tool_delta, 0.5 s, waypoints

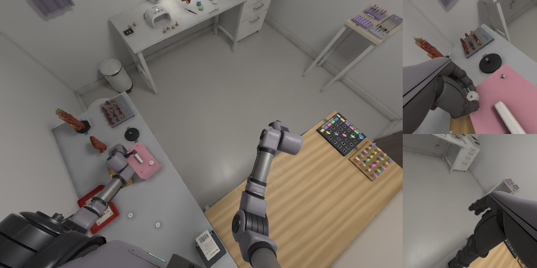R 337 737 278, 0 100 0, 38 0 93, 96, tips 15 -12 123, 26 105 124, 5 106 125, -16 106 122, -40 102 103. L -443 920 232, 0 100 -1, 65 0 -76, 16, tips 15 -30 124, 22 -62 125, 5 -60 124, -12 -42 56, -27 -39 52. Base. Camera 1052, 0 93 36, 100 0 0

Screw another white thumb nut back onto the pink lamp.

R500500500500500500500 L500499500500501592486t501486496i499506498m500504498r500498499l500500500 B500499500
